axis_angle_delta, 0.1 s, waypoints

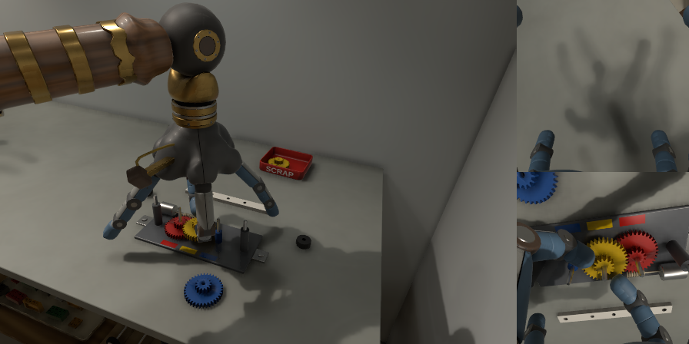R 500 -585 36, 0 0 -100, 80 60 0, 30, tips 0 -25 163, 134 0 167, 1 25 163, -128 0 170. L 516 76 134, -13 -71 -69, -94 -12 31, 195, tips 0 110 179, 110 0 179, 0 -110 179, -110 0 179. Base. Camera 142 -796 374, 82 26 -50, 34 -94 6

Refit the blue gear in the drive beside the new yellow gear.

right position: -0.1 -0.1 2.9; gripper: 3.3; thumb: 0.0 -0.1 0.0; index: 0.9 0.0 -0.8; middle: 0.0 0.2 0.0; ring: -1.4 0.0 -0.9
left position: 0.0 0.0 0.0; rotation: -0.65 -0.76 0.04 0.1
base: 0.0 0.0 0.0
